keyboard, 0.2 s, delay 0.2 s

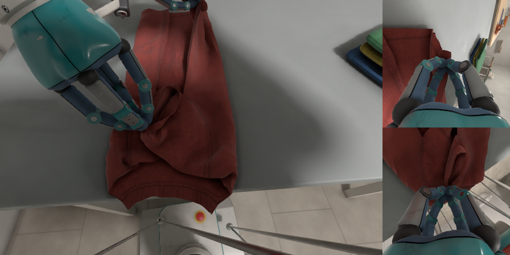R -67 184 118, 42 87 -26, 35 -42 -83, 0, tips 0 -8 123, 6 0 124, 0 5 124, -5 0 122. L 3 168 393, 79 59 16, 35 -65 67, 1, tips 0 7 124, 8 0 123, 0 -7 123, -8 0 124. Base. Head -8 60. Camera 236, 0 87 50, 100 0 0

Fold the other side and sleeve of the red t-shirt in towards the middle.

R> d1 L> d9 r2 j2 x1
